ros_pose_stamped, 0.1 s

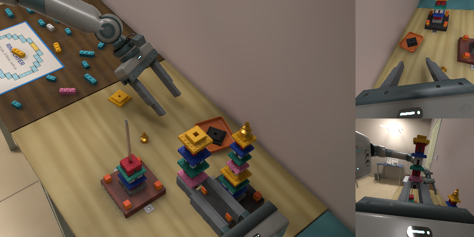R 468 -319 1073, 12 99 0, 99 -12 0, 22. L 727 7 822, 20 -68 -71, -96 -28 0, 75. Camera 170 -571 1674, 47 46 -75, 71 -70 2
right_pose: {position: {x: 0.4676, y: -0.3193, z: 1.0727}, orientation: {x: -0.529, y: -0.470, z: -0.528, w: 0.470}}
right_gripper: {position: 0.0215}
left_pose: {position: {x: 0.7271, y: 0.0065, z: 0.8222}, orientation: {x: 0.738, y: -0.555, z: 0.306, w: 0.229}}
left_gripper: {position: 0.0749}

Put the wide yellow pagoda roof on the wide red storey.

right_pose: {position: {x: 0.4677, y: -0.3195, z: 1.0725}, orientation: {x: -0.529, y: -0.470, z: -0.528, w: 0.470}}
right_gripper: {position: 0.0125}
left_pose: {position: {x: 0.7051, y: 0.0713, z: 0.8205}, orientation: {x: 0.722, y: -0.577, z: 0.299, w: 0.237}}
left_gripper: {position: 0.0764}
